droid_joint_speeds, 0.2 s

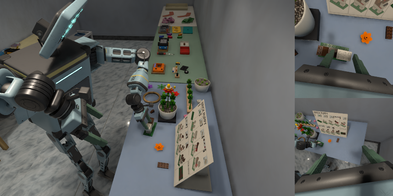R joints -15 142 35 89 -31 56 -24, 529 -245 1323, 40 41 -82, 71 -70 0, 110. L joints 92 41 -116 115 -137 67 101, 443 203 868, 41 8 -91, 19 -98 0, 58. Torso joints 505. Base. Camera 855 -510 1753, -39 67 -63, 88 47 -3

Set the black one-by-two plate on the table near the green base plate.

[-0.03, 0.01, 0.00, -0.01, 0.00, -0.01, -0.01, 0.00, 0.24, 0.30, -0.14, 0.22, 0.17, -0.23, -0.43, 0.48, 0.004, 0.000, 0.000, 0.00]
